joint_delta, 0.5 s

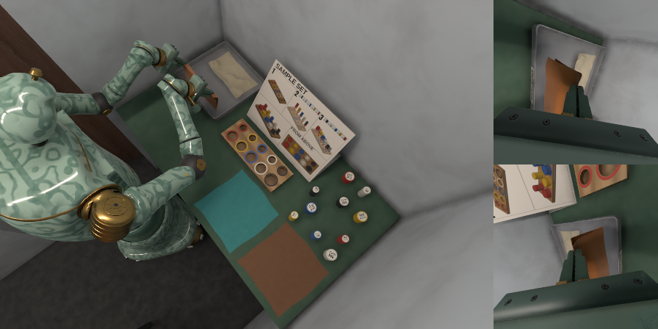R joints 59 -1 -59 85 46 -118 13, 582 14 173, 65 -8 -75, -75 8 -66, 2. L joints 35 10 -13 105 44 -109 135, 599 205 173, 66 -5 -75, 75 -8 66, 2. Torso joints 344. Base. Camera 233 -578 1164, 23 25 -94, 72 -70 -1

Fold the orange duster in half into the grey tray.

R500500500500499500500498 L500500500501500501500498 B557494502
